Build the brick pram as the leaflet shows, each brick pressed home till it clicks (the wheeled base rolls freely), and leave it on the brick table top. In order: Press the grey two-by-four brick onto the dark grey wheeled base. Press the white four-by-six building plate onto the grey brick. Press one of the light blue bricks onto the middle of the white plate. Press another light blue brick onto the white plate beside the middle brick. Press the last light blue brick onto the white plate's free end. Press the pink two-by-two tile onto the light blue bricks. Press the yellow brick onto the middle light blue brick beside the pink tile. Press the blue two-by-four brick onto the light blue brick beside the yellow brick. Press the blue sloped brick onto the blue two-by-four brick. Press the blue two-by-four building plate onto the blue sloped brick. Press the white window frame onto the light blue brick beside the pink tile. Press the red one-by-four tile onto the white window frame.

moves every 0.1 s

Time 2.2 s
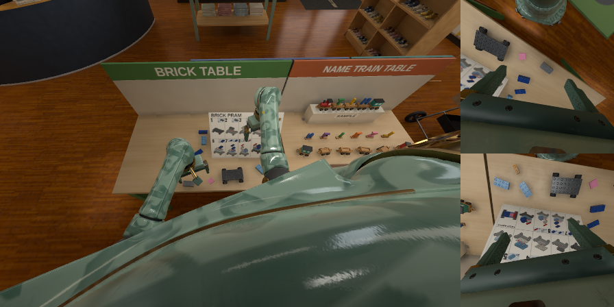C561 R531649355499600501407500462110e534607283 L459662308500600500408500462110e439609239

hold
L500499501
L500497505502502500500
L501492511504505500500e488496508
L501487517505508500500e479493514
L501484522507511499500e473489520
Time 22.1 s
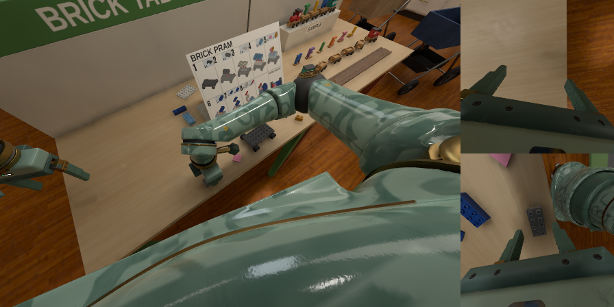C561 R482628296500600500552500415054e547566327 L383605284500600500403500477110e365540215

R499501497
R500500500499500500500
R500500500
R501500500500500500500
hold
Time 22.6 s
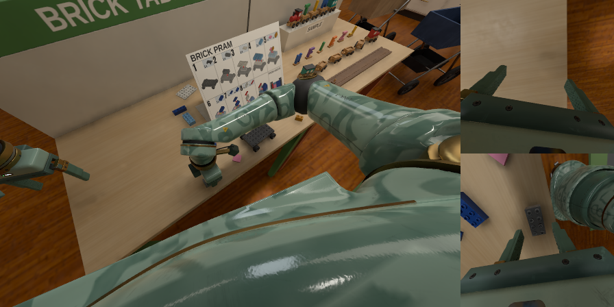C561 R482628296500600500552500414054e547567327 L383605284500600500403500477110e365540215

hold
R501504501
R502509502
R502515501
R502518501
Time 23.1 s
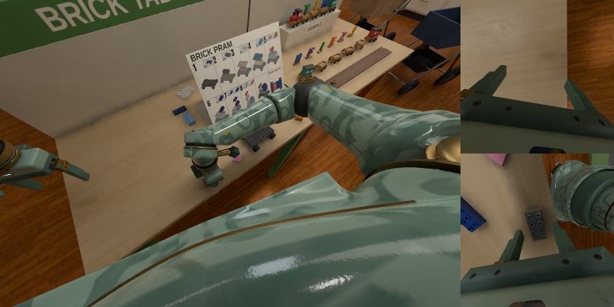C561 R482633297500600500552500414054e548569326 L383605284500600500403500477110e365540215

R501517501
R501512500
R500506499
hold
hold
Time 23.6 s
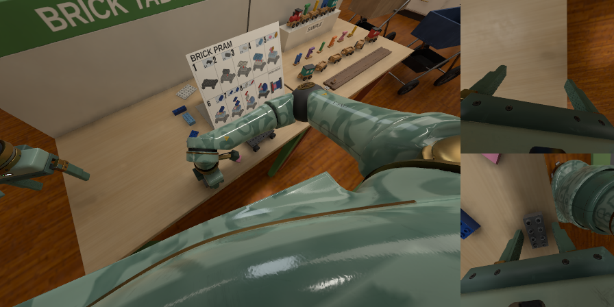C561 R482638297500600500552500415054e548572325 L383605284500600500403500477110e365540215

R500499500500501500460
R500499500500501500460
R500500500500500500460
R501500500500500500490
R501499500500500500490
R500496500500500500490
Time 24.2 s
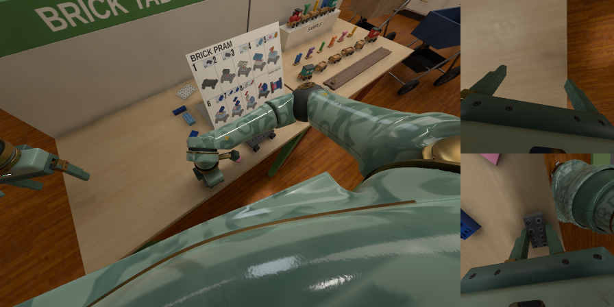C561 R482637297500600500551500414031e548572325 L383605284500600500403500477110e365540215

R500490500
R500481499
R500473500e497482508
R500470500
R500471500
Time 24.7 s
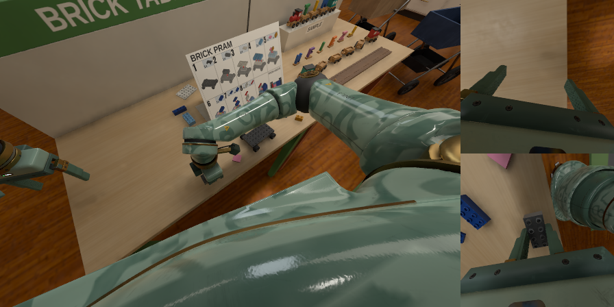C561 R482627297500600500551500414031e548565328 L383605284500600500403500477110e365540215

R500478500
R501486500
R501493500
hold
hold
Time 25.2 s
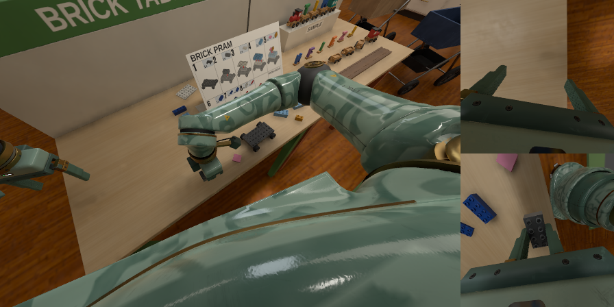C561 R482620297500600500551500414031e547562329 L383605284500600500403500477110e365540215

hold
B501500499
R500500499 B503499495
B507499489
B511498482
B514497476
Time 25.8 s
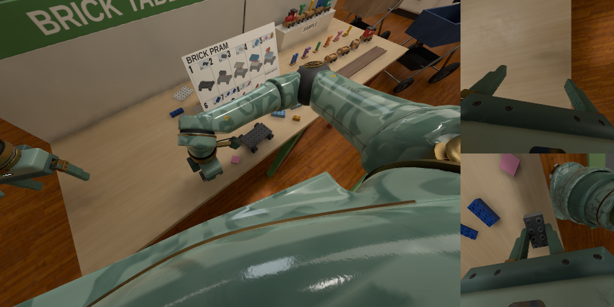C561 R482620297500600500551500414031e547562329 L383605284500600500403500477110e365540215

B517496471
B520496467
B523495462
B525494459
B527494456
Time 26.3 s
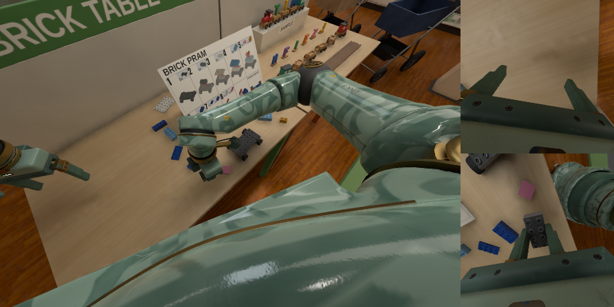C561 R482620297500600500551500414031e547562329 L383605284500600500403500477110e365540215

B528494454
B529493452
B529493452
B528493453
B527494454
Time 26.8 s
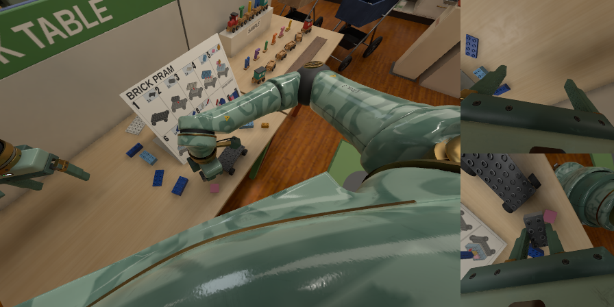C561 R482620297500600500551500414031e547562329 L383605284500600499403500477110e365540215

B526494456
B525495459
B523495463
B520496467
B517496472
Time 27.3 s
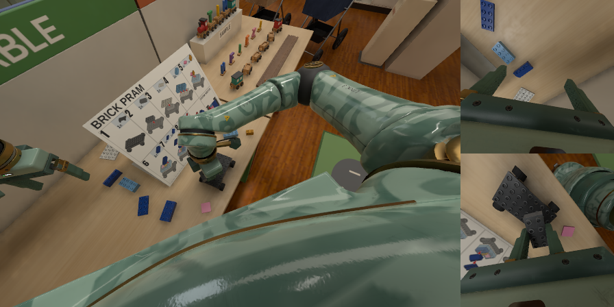C561 R482620297500600500551500414031e548562329 L383605284500600499403500477110e365540217

B514497477
B510498483
B506499489
hold
hold
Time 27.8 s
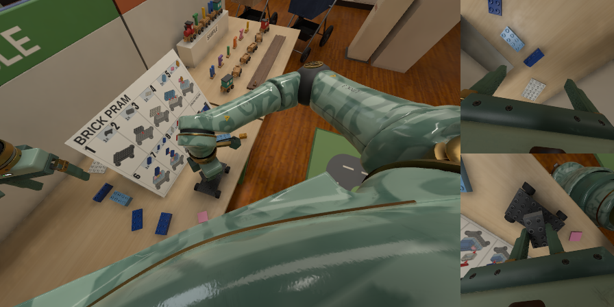C561 R482620297500600500551500414031e547562329 L383605284500600499403500477110e365540215

hold
hold
hold
R500500500500496500500
R500500500500492500500
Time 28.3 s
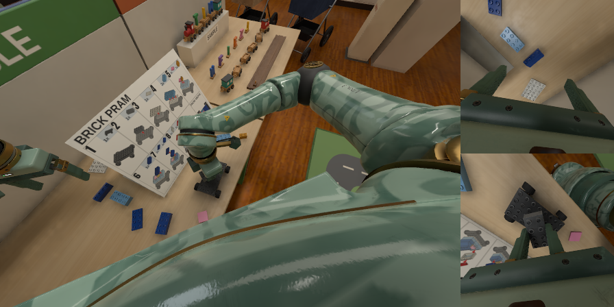C561 R482620297500600500553500415031e547562329 L383605284500600500403500477110e365540215

R501500500500487500500
R501500500500484500500
R501501500500483500500
R500501500500482500500
R500501500500482501500
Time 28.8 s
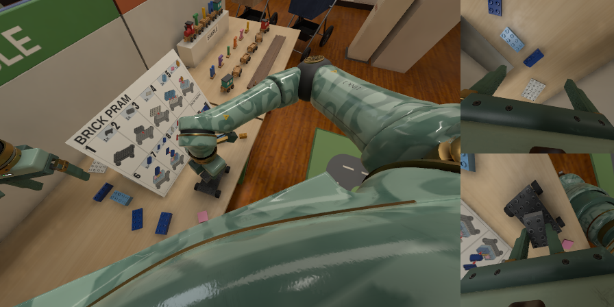C561 R482621297500600500575500433031e546559330 L383605284500600500403500477110e365540215

R500501500500483500500
R501501499500483500500
R500501499500482500500
R500504500500483500500
R501506500500486500500
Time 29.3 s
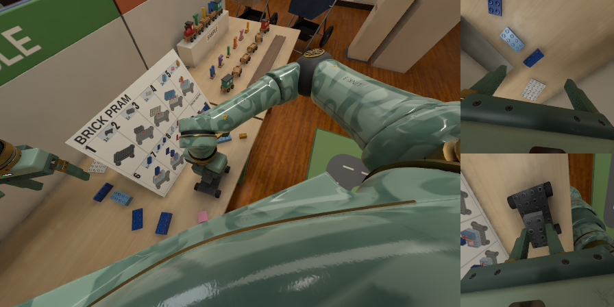C561 R482622297500600500592500461031e545556331 L383605284500600500403500477110e365540215

R501509500500492501500
R501511500
R500508500500500500500
hold
hold
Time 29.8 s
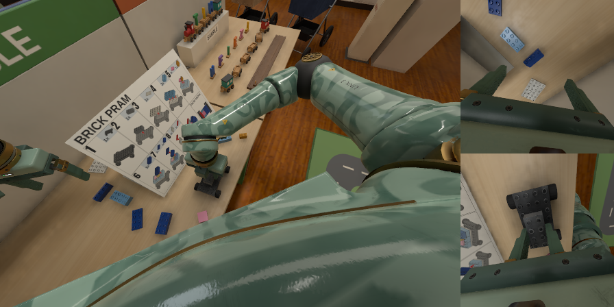C561 R482626297500600500595500467031e546558330 L383605284500600500403500477110e365540215

hold
R501501501
R501503502
R502504502
R502504502501501500500
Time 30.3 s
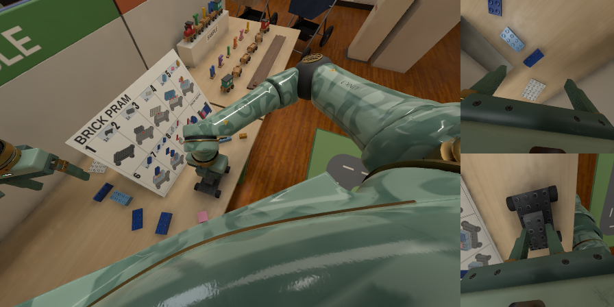C561 R483627298500600500594500467031e546558330 L383605284500600500403500477110e365540215

R501504501
R500503500
R501502499
R502502499
R502503499
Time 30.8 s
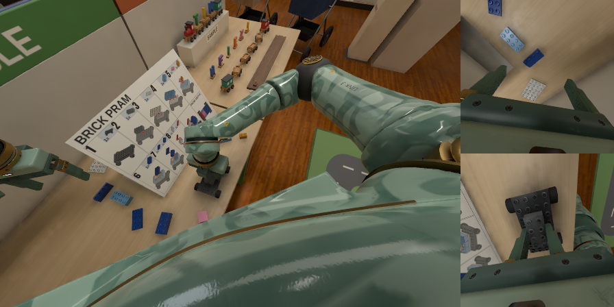C561 R483628298500600500594501466031e547559330 L383605284500600500403500477110e365540215

R501505499
hold
R501505500
hold
hold
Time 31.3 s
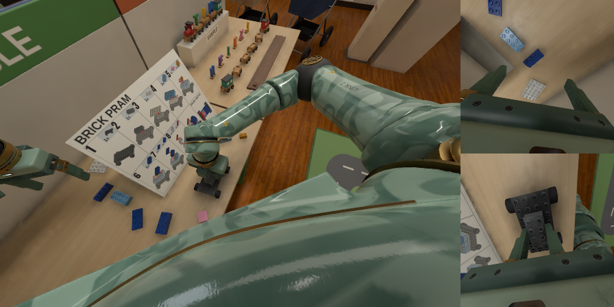C561 R483628298500600500594500466031e547559330 L383605284500600500403500477110e365540215

hold
R501500500
R501496500
R501495500
hold
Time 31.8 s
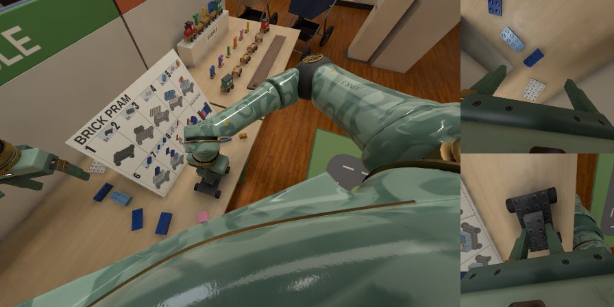C561 R483627298500600501594500466031e547558330 L383605284500600500403500477110e365540215

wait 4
R500500499
R500501498
R500503499
R500504499
R499503500
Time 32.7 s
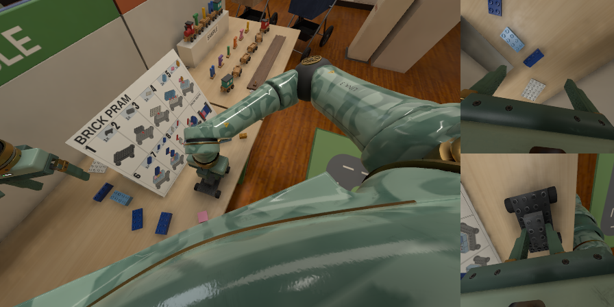C561 R483629298500600500594500466031e546559330 L383605284500600500403500477110e365540215

R498502500
R499502501500500500500
R500504501
hold
R500504500
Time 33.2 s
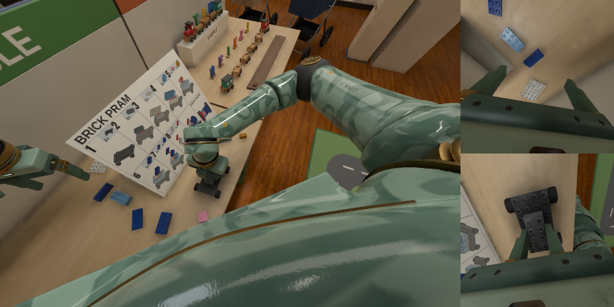C561 R483629298500600500594500466031e546559330 L383605284500600500403500477110e365540215

hold
hold
hold
R500507500
R500510500
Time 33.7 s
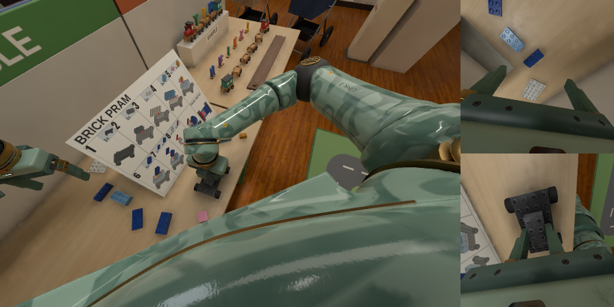C561 R483629298500600500594500467031e546560330 L383605284500600500403500477110e365540215

R500512500
R501513501
hold
hold
hold
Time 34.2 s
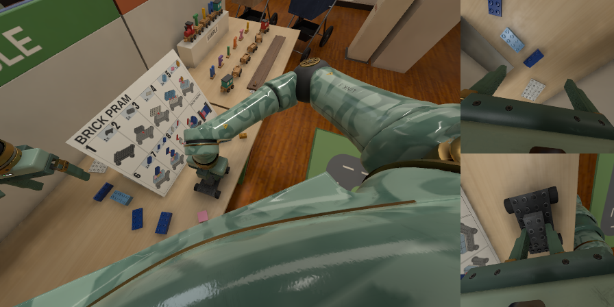C561 R483630298500600500594500467031e546560330 L383605284500600500403500477110e365540215

R501506500 L498503505500501500500
R501501500500500500515 L496506510500502500494
R501500500 L493512518500504500500
R500499500 L491517525500506500494
R500493500 L488523531500508500500
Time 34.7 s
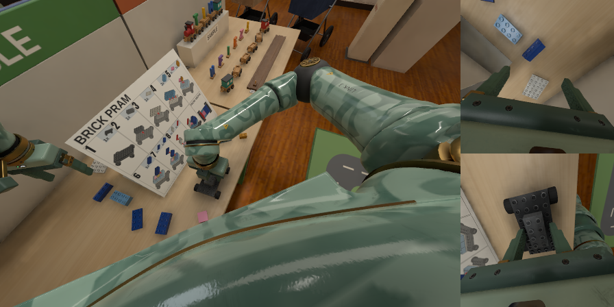C561 R483629297500600500594500466046e546560330 L380611292500600499401500484098e366542222

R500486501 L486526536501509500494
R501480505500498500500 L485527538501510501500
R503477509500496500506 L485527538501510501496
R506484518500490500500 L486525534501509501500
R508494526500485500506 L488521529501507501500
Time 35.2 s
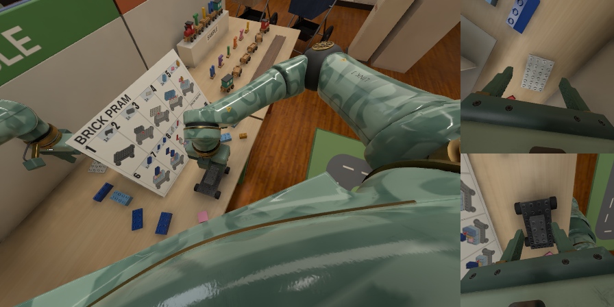C561 R485620303500600500597500477056e549553332 L372626311500600499400500501088e372551240

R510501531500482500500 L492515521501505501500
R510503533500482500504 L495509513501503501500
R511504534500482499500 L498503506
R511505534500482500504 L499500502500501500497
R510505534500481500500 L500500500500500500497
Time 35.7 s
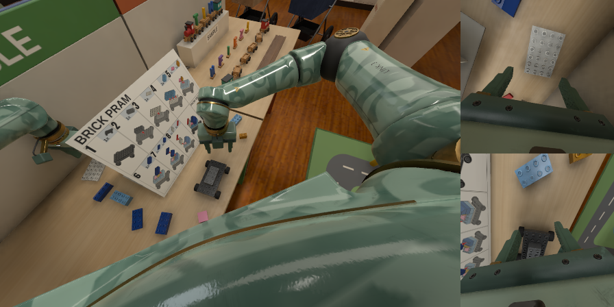C561 R490622321500600500600500510064e558548333 L370629316500600499400500505085e376554247

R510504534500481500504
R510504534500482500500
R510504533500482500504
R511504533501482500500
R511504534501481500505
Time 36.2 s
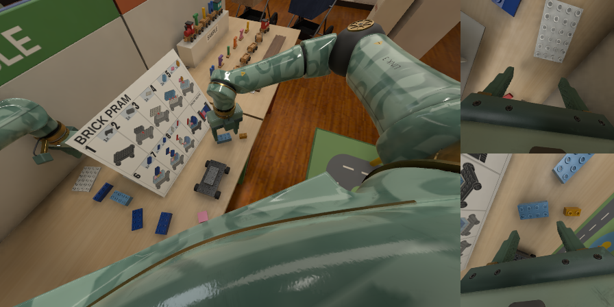C561 R496625339500600500591500542077e563545333 L370629316500600500400500505085e376554247

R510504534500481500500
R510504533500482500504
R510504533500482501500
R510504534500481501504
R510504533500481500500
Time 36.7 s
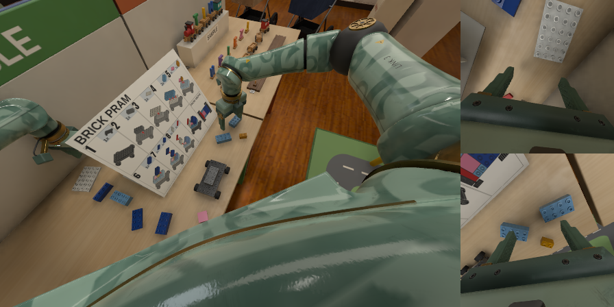C561 R501627357500600499571501570085e563544333 L370629316500600500400500505085e376554247

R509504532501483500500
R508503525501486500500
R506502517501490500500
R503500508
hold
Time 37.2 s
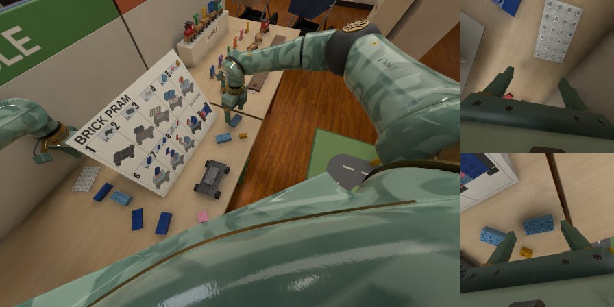C561 R504628367500600500557500582085e561545333 L370629316500600500400500505085e376554247

R500499499500500500500
R500500499
hold
L500499499
L498499494
L495500486
L491501476
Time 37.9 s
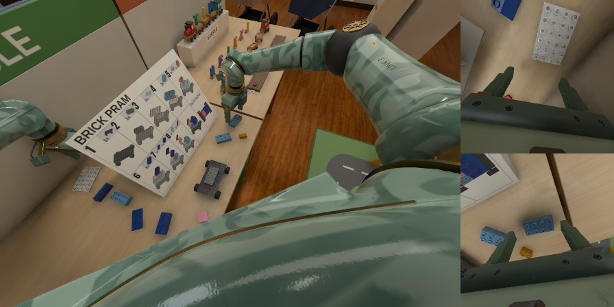C561 R504628367500600500557500582085e561545333 L369629313500600500400500505085e375554244

L489501469
L491500472
L494500481500501500500
L497500491
hold
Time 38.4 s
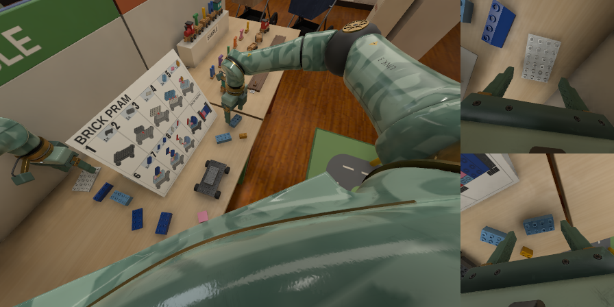C561 R504628367500600500557500582085e561545333 L365629302499600500400499506085e370553233

hold
L500504495
L500509491
L500516490500500499500
L499521491
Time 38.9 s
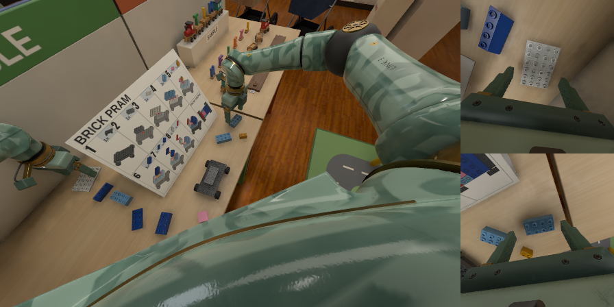C561 R504628367500600500557500582085e561545333 L365633300500600500400500506085e370554232

L499520494
L500515497e502504503
L501508499
hold
hold
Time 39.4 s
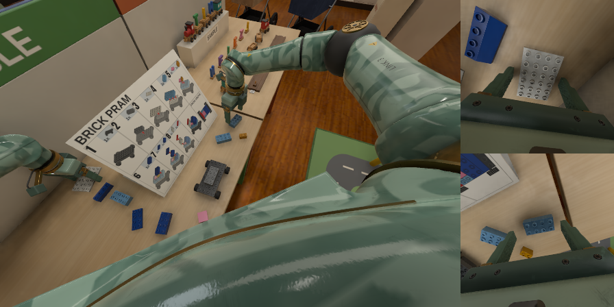C561 R504628367500600500557500582085e561545333 L365640298500600500400500506085e371557232

hold
L500500500500500500460
L500500500500500500460
L500500500500500500460
L500500499500500500490
L500499499500500500490
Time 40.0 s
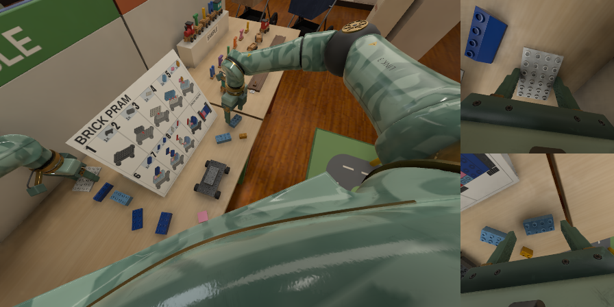C561 R504628367500600500557500582085e561545333 L365640298500600500400500506063e371557232

L500493500500500500490
L501485499
L507475494
L515468488499501500500
L528469479498502499500
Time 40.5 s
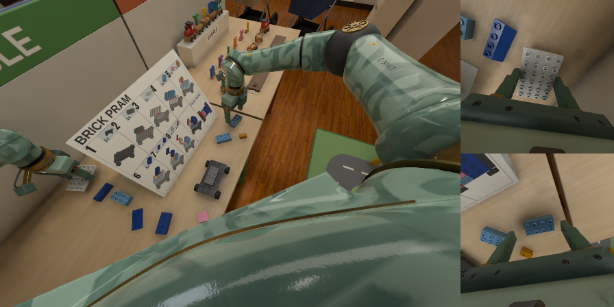C561 R504628367500600500557500582085e561545333 L368631296500600500400500506063e368552227

L539475472497503498500
L545481467497503498500
L546484467497503498500
L548487467496503497500
L550489469496503497500
